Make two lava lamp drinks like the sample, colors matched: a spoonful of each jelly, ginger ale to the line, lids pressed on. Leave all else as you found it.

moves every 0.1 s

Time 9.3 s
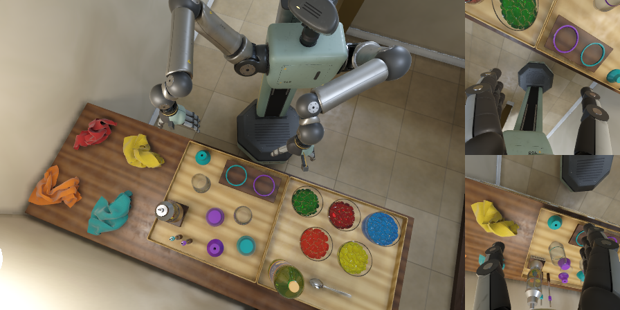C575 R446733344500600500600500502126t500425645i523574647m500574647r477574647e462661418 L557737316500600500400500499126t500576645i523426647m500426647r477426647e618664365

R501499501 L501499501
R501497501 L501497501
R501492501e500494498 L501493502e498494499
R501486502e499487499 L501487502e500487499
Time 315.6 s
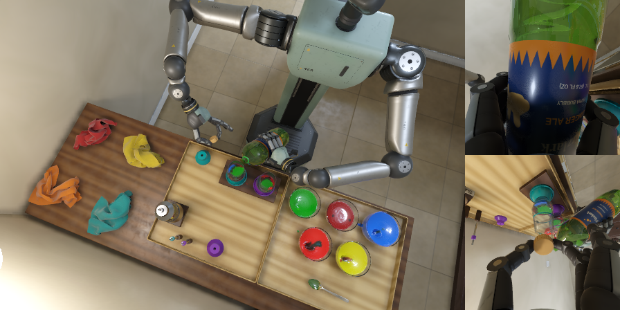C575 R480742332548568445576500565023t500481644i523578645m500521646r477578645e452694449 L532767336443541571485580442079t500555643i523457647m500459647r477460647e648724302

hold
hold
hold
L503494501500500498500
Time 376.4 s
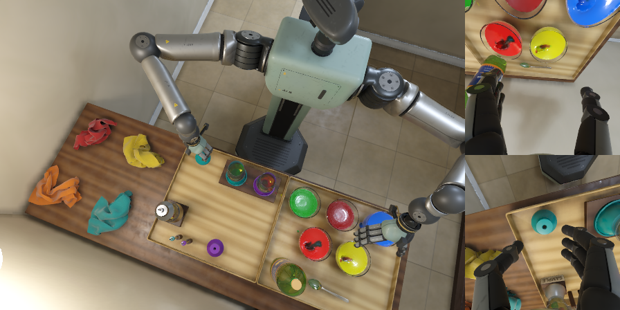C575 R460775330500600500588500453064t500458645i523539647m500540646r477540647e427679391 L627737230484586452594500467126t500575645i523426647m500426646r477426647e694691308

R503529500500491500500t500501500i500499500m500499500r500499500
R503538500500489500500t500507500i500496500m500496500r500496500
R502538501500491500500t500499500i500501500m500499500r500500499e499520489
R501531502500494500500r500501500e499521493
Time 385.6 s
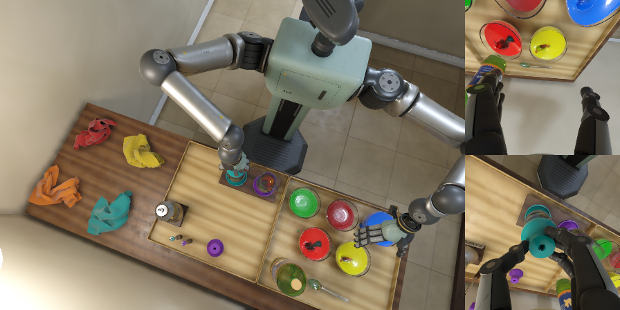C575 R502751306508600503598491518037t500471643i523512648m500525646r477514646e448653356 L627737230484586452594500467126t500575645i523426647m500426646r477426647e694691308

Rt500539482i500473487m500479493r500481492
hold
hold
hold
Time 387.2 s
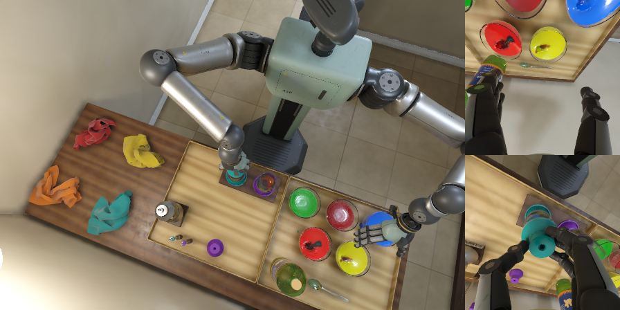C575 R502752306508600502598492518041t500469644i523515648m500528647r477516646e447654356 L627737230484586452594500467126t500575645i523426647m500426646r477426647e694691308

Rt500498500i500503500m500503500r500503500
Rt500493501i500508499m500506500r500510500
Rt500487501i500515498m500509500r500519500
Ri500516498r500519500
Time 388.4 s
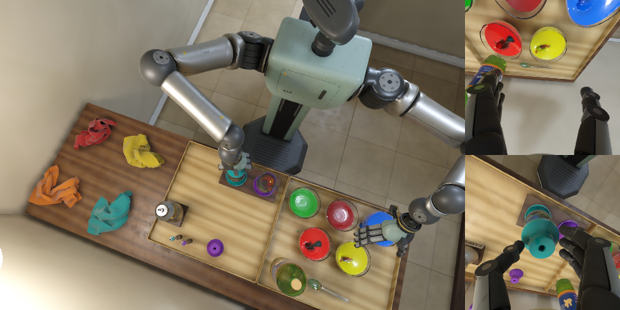C575 R502751306508600502598492518058t500460645i523536647m500536647r477536646e447654356 L627737230483586452594500467126t500575645i523426647m500426646r477426647e694691308

R499492501
R499486499
R497484491499500500500
R494487480497501500500t500499500i500502500m500502500r500502500
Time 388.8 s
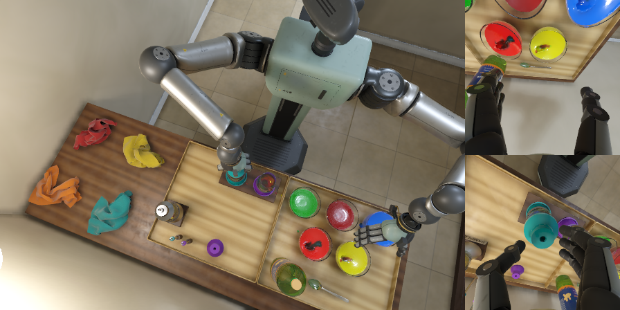C575 R501746303508600501598492518056t500462645i523536647m500536647r477536646e448652357 L627737230483586452594500467126t500575645i523426647m500426646r477426647e694691308

R490500464495503500500t500496500i500504500m500504500r500504500e508500488
R487513453494504501500i500504500
R485519447493503501500t500497500
R485520446492503501500
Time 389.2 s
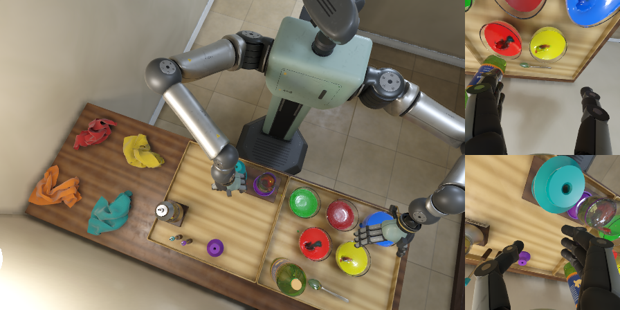C575 R495751282507599492599494514063t500459645i523539647m500539647r477540646e452654349 L627737230484586452594500467126t500575645i523426647m500426646r477426647e694691308

R484520447492504501500e513515477
R485520447492504501500e515516476
R485520446491504501500e516519475
R485521446491504501500
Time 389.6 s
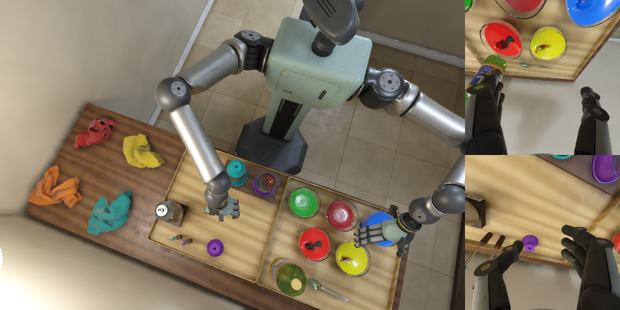C575 R488760258505598481600497509063t500459645i523540647m500540647r477540646e457661339 L627737230484586452594500467126t500575645i523426647m500426646r477426647e694691308

R485520446492504501500
R484520446492504501500
R484521446492504501500
R485519450492503501500
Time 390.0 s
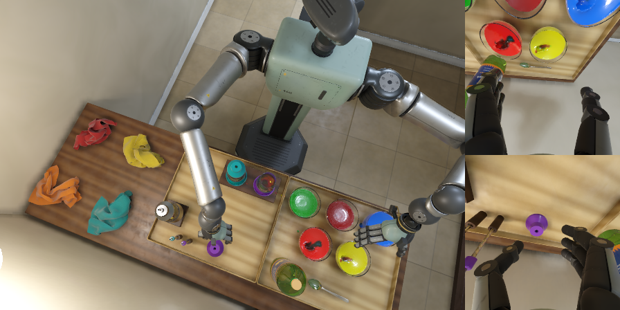C575 R481769235502596471600499503063t500459645i523540647m500540647r477540646e466672328 L627737230484586452594500467126t500575645i523426647m500426646r477426647e694691308

R489514461493503501500
R493509475495502501500
R496505488
hold
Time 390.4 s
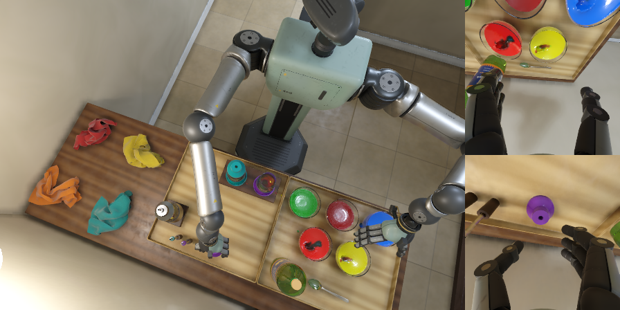C575 R479773224500594467600500501063t500459645i523540647m500540647r477540646e474681322 L627737230484586452594500467126t500575645i523426647m500426646r477426647e694691308

hold
R499499502499500500500
hold
hold
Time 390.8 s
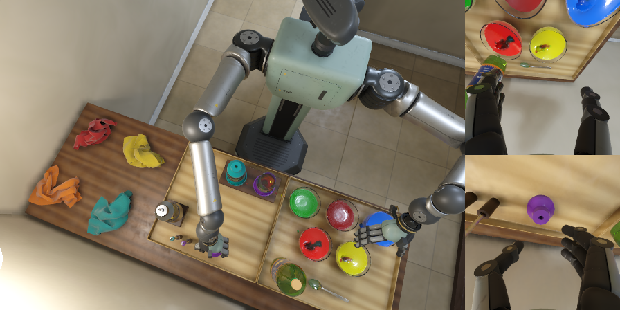C575 R479773224500594466600500501063t500459645i523540647m500540647r477540646e473681322 L627737230484586452594500467126t500575645i523426647m500426646r477426647e694691308

R499507502t500502500i500498500m500498500r500498500
R499517502t500505500i500497500m500497500r500497500
R499530502t500501500i500499500m500499500r500499500
R499538501500501500500t500501500
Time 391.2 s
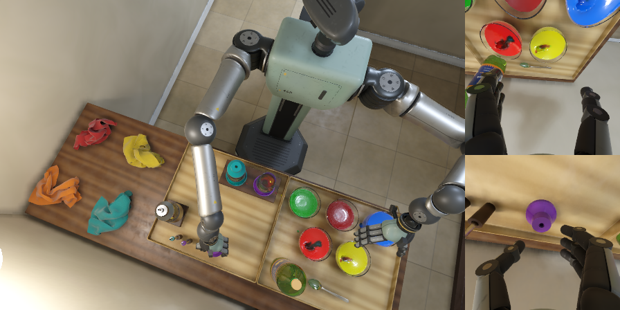C575 R478782224500594466600500501059t500461645i523538647m500538647r477538646e474686321 L627737230483586452594500467126t500575645i523426647m500426646r477426647e694691308

R499537501
R499530501
R499520502
R500511503
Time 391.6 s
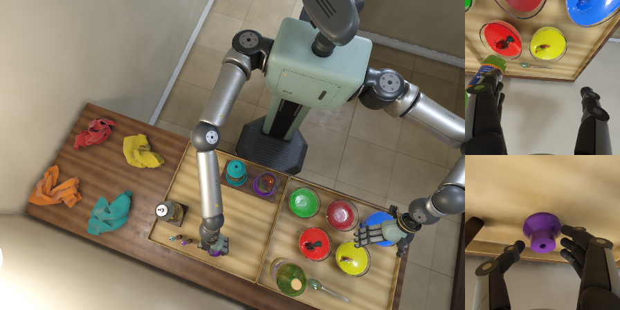C575 R478794224500594466600500501060t500461645i523538647m500538647r477538646e477695319 L627737230484586452594500467126t500575645i523426647m500426646r477426647e694691308

R499504502
hold
R500499502
Rt500502500i500498500m500498500r500498500
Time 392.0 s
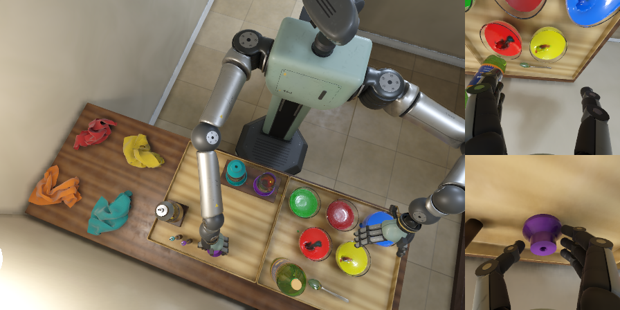C575 R478795224500594466600500501060t500461645i523538647m500538647r477538646e477696319 L627737230483586452594500467126t500575645i523426647m500426646r477426647e694691308

Rt500505500i500495500m500495500r500495500
hold
Rt500505500i500495500m500495500r500495500
Rt500505500i500495500m500495500r500495500
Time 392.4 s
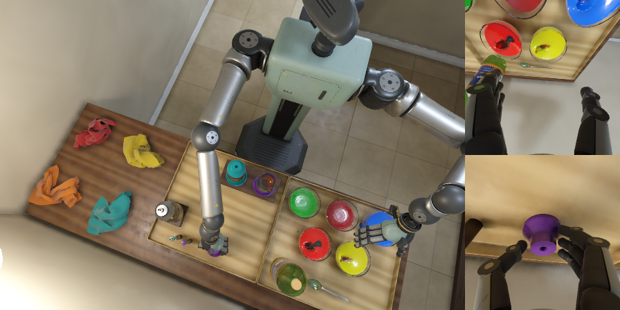C575 R478795224500594466600500501050t500465645i523533647m500533647r477533647e477696319 L627737230483586452594500467126t500575645i523426647m500426646r477426647e694691308

Rt500505500i500495500m500494500r500495500
Rt500505500i500495500m500494500r500495500
Rt500505500i500495500m500494500r500495500
Rt500505500i500494500m500494500r500495500
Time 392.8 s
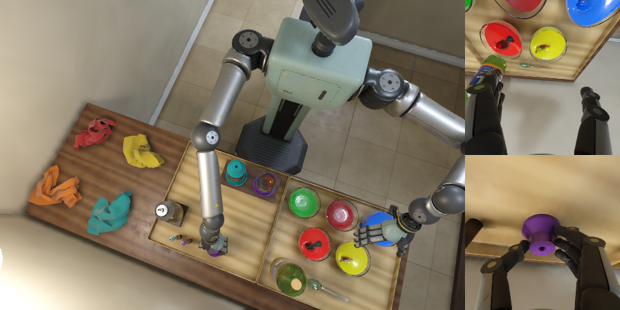C575 R478795224500594466600500501041t500470645i523527647m500528647r477527647e477696319 L627737230483586452594500467126t500575645i523426647m500426646r477426647e694691308

Rt500500499i500494500m500499499r500495500
Ri500494500r500495500
Ri500500499r500495500
Rr500495500
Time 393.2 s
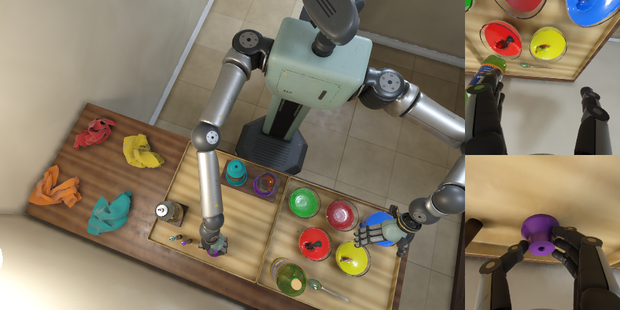C575 R478795224500594466600500501042t500468644i523525647m500528646r477522647e477696319 L627737230483586452594500467126t500575645i523426647m500426646r477426647e694691308

Rt500500501r500495500
Rr500495500
Rr500495500
Rr500495500
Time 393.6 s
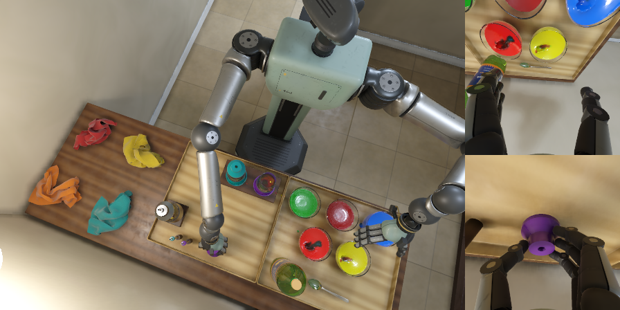C575 R478795224500594466600500501042t500468645i523526646m500528646r477517647e477696319 L627737230483586452594500467126t500575645i523426647m500426646r477426647e694691308

Rr500495500
Rt500507498i500498500m500498500r500497499
Rt500518495i500492499m500492499r500493497
Rt500522493i500491498m500490498r500491496
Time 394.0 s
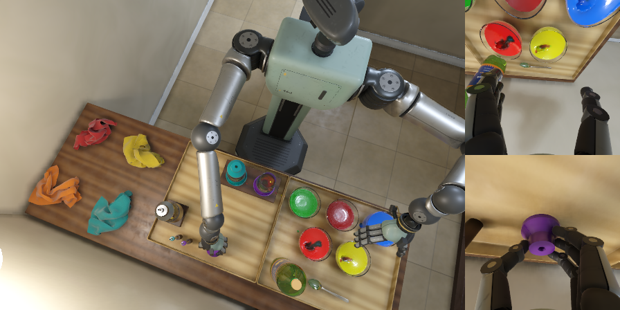C575 R478795224500594466600500501039t500470645i523525646m500527646r477515647e477696319 L627737230483586452594500467126t500575645i523426647m500426646r477426647e694691308

Rt500524492i500489497m500488497r500488495
Rt500527490i500486496m500486496r500486494
Rt500530488i500484495m500483495r500484493
Rt500533485i500483494m500481494r500482492
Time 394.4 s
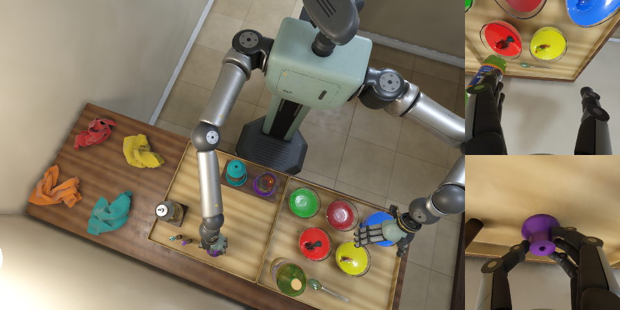C575 R478794224500594466600500501037t500472644i523524646m500527646r477515646e477696319 L627737230483586452594500467126t500575645i523426647m500426646r477426647e694691308

R500499502t500538481i500480493m500478492r500479490
R500494502m500477492
R500487502t500537482
R502476504t500534484i500487496m500477492
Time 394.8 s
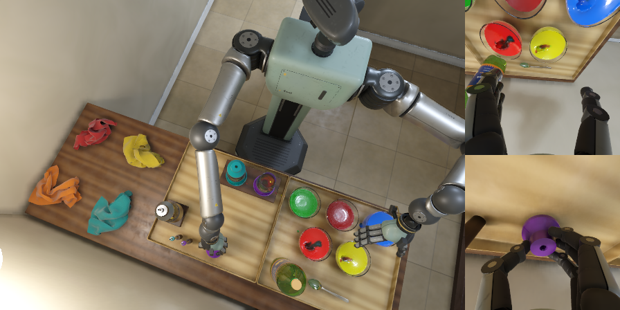C575 R479791224500594466600500501037t500473644i523518644m500527647r477515646e476694320 L627737230484586452594500467126t500575645i523426647m500426646r477426647e694691308

R506467510t500529488i500493498m500480493r500482492
R514463522t500526490i500496499m500482494r500484493
R523463532
R527463537
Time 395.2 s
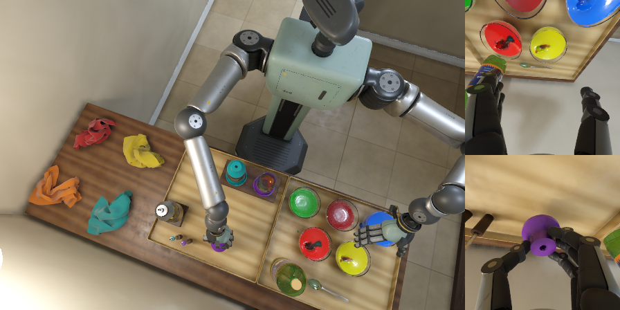C575 R486776234500594465600501501037t500473644i523518644m500528647r477515646e467681325 L627737230483586452594500467126t500575645i523426647m500426646r477426647e694691308

R529463539t500529488i500494499m500479493r500482492
R530463539t500533485i500492498m500477492r500480491
R530464540t500536482i500490497m500475491r500478490
R530465540501500499500
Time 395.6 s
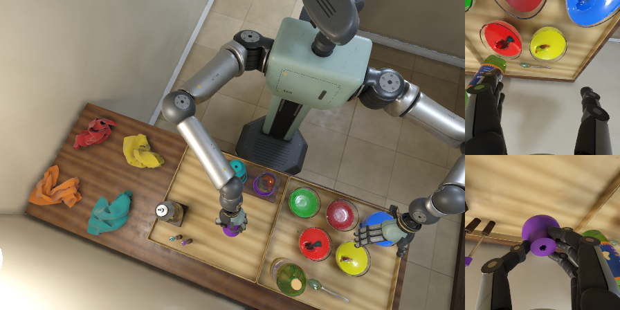C575 R500760250500594465600501501037t500473644i523518644m500528647r477515646e460670333 L627737230483586452594500467126t500575645i523426647m500426646r477426647e694691308

R530467540
R532472543t500536483e500478509
R534478545
R535483546
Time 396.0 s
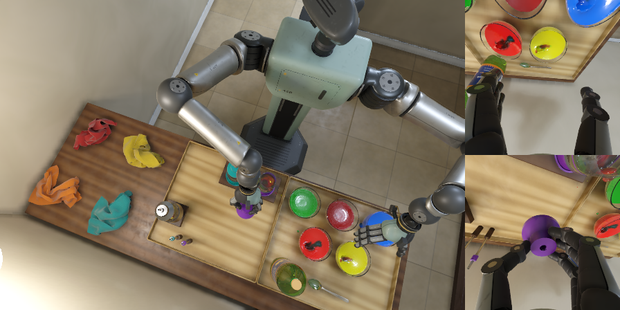C575 R514749268500594465600500501037t500473643i523518644m500528647r477515646e459661338 L627737230483586452594500467126t500575645i523426647m500426646r477426647e694691308

R536486548
R536487548e513484498
R535488546e517483496
R531492542501500500500e518487494
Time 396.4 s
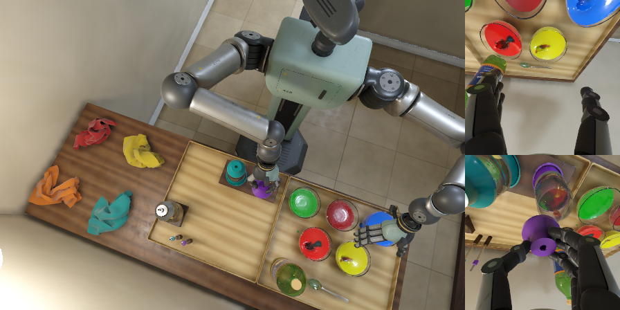C575 R530744288500594465600500501037t500473643i523518644m500528647r477515646e463654338 L627737230483586452594500467126t500575645i523426647m500426646r477426647e694691308

R525499535m500474490e517493492
R515506520t500533485i500491498m500475491r500479491e512499492
R505509509t500528489i500495499m500478492r500482492
R500507503t500525491i500497500m500480493r500484493
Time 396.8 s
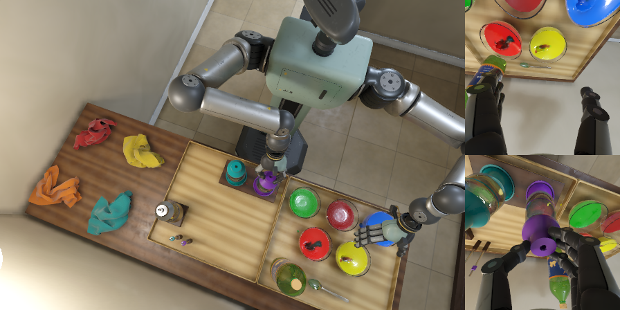C575 R535746295500594466600500501037t500473644i523518644m500528647r477515646e469652335 L627737230483586452594500467126t500575645i523426647m500426646r477426647e694691307

hold
hold
hold
hold
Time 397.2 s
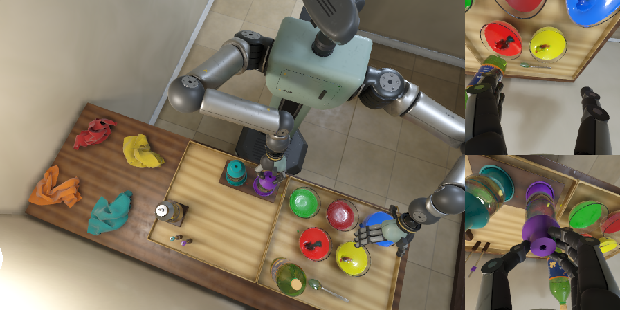C575 R535747295500594466600500501037t500473644i523518644m500528647r477515646e469653334 L627737230483586452594500467126t500575645i523426647m500426646r477426647e694691308

hold
R499500500502500499500
R498501500504500498500
R497502499507500497500
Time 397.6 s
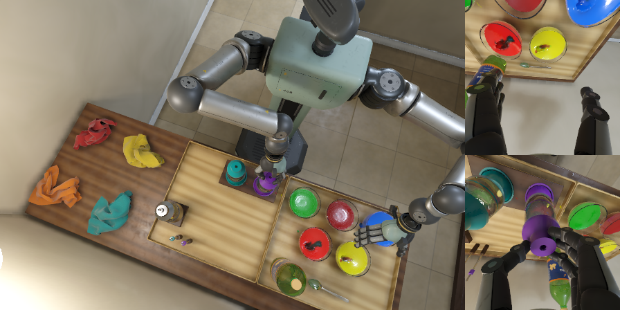C575 R535747294502595470600498501037t500473644i523518645m500528647r477515646e468654335 L627737230483586452594500467126t500575645i523426647m500426646r477426647e694691308

R497503499509500496500
R497504499509500496500
R498504500506500497500
R499505501503500498500
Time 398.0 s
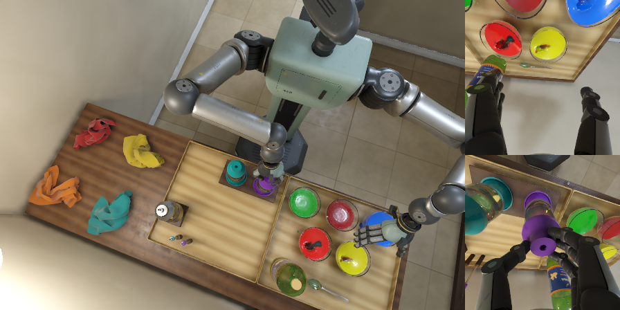C575 R535749294507598481600493500037t500473644i523518645m500528647r477515646e464657335 L627737230484586452594500467126t500575645i523426647m500426646r477426647e694691308

R499507502
R499506502
R499504501500500500500
R499502501t500525491i500498500m500480492
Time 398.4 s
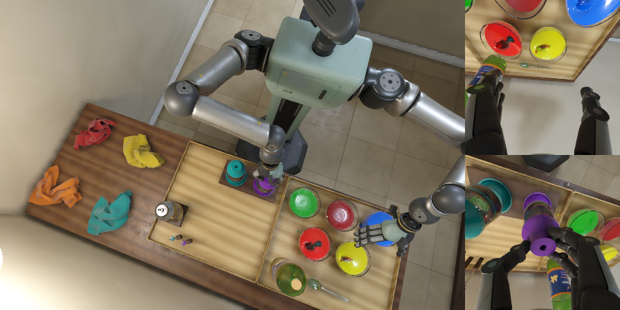C575 R535751294508598481600492500037t500473644i523518644m500528647r477515646e464659334 L627737230483586452594500467126t500575645i523426647m500426646r477426647e694691308

Rt500529488i500496499m500477491r500482492
Rt500533486i500494499m500475490r500480491
Rt500536483i500491498m500473489r500478490
hold
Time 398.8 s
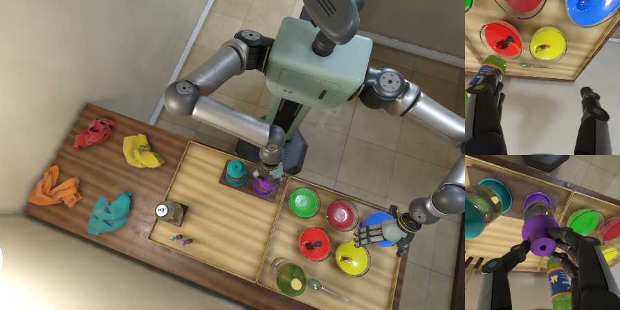C575 R535751294507598481600492500037t500473644i523518644m500527646r477515646e464659334 L627737230483586452594500467126t500575645i523426647m500426646r477426647e694691308

hold
R499503501
R499506501
R499510501
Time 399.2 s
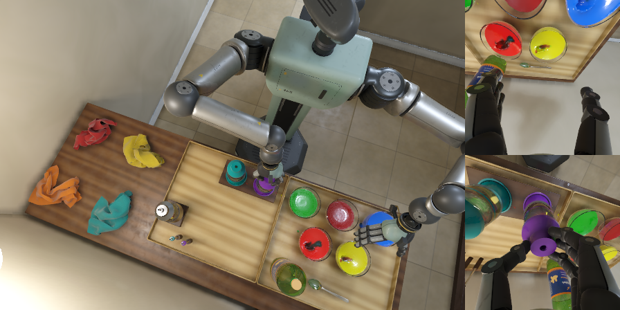C575 R535752294508598481600492500037t500473644i523518644m500528646r477515646e464660334 L627737230483586452594500467126t500575645i523426647m500426646r477426647e694691307

R499514501
R499515501t500537482i500487496m500478493r500480492
R498517501
hold
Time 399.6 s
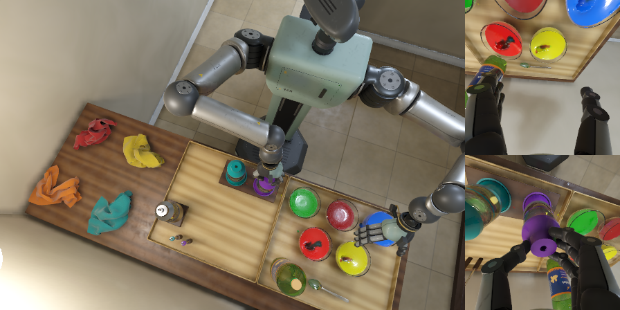C575 R535752294508598480600492500037t500474643i523519643m500528646r477515646e464660334 L627737231483586452594500467126t500575645i523426647m500426646r477426647e694691307

hold
R499514501
R499512501
R499507501
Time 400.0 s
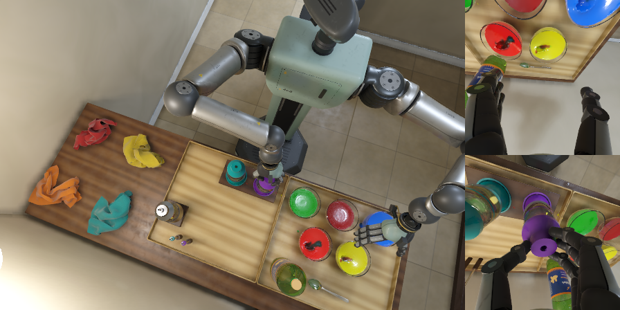C575 R535752294508598481600492500037t500474643i523519643m500528647r477515646e464660334 L627737230483586452594500467126t500575645i523426647m500426646r477426647e694691307

R499502501
R499499501
R499497502
R499496502
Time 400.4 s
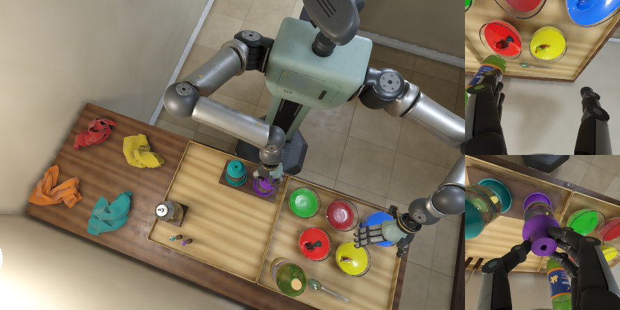C575 R535751294508598482600492500037t500474643i523519644m500529647r477516646e464660334 L627737230483586452594500467126t500575645i523426647m500426646r477426647e694691307

R499495502t500531486i500488496m500479494r500481492
Rt500528488i500490497m500480494r500482493
Rt500532485i500488496m500478493r500480491
Rt500535482i500486495m500476492r500478490
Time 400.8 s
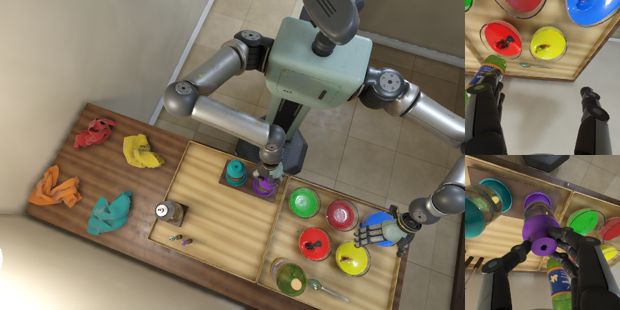C575 R534751294507598481600492500037t500474643i523519644m500529647r477516646e464659334 L627737230483586452594500467126t500575645i523426647m500426646r477426647e694691308

hold
hold
hold
hold
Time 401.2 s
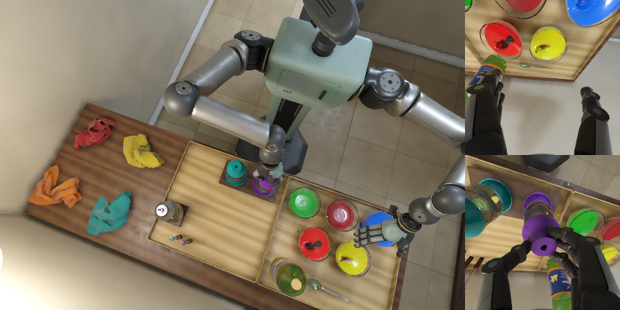C575 R535751294507598481600492500037t500474643i523519644m500529647r477516646e464659334 L627737230483586452594500467126t500575645i523426647m500426646r477426647e694691308

hold
hold
R500497502e502496501
R500496502
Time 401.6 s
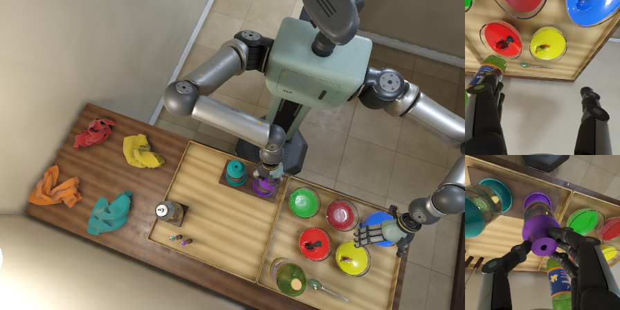C575 R535750294508598481600492500037t500474643i523519644m500529647r477516646e464659335 L627737230484586452594500467126t500575645i523426647m500426646r477426647e694691308

R499496502
hold
hold
hold
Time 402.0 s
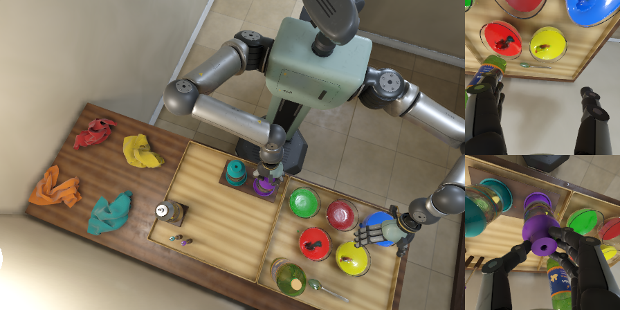C575 R534750294507598481600492500037t500474643i523519644m500529647r477516646e464658335 L627737230484586452594500467126t500575645i523426647m500426646r477426647e694691308

hold
hold
R500499501
R500500502
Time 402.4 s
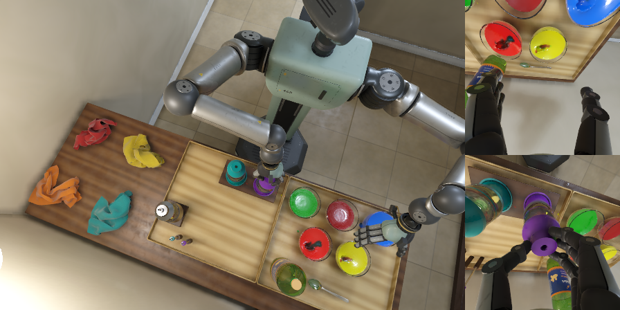C575 R535750293507598481600492500037t500474643i523519644m500529647r477516646e464658335 L627737230483586452594500467126t500575645i523426647m500426646r477426647e694691308

R499502502
R499503502
R499502501
R499501501t500527489i500489496m500482495r500483493
